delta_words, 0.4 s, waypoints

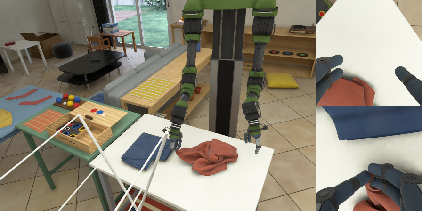R 15 985 1094, -1 100 -2, 50 2 86, 0, tips 0 -6 141, 12 7 144, -12 7 144. L 466 987 1078, 0 100 0, 18 0 -98, 80, tips 0 49 145, 12 -48 146, -12 -48 146. Base. Camera 1852, -5 52 85, 100 9 0

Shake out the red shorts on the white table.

R left 4 up 34 near 22 tipnear 5 cw 1 tipleft 2t500519489i500484492m500483491 L open 1i500500500m500500500
